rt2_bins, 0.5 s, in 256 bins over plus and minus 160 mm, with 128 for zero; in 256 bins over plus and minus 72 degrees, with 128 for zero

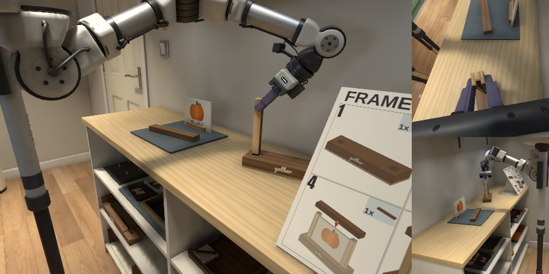R 744 49 179, -45 50 -74, 75 66 0, 19. Base. Camera 395 -586 327, 27 91 -32, 96 -28 0

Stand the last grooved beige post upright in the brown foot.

0 128 128 118 128 128 128 255 128 128 128
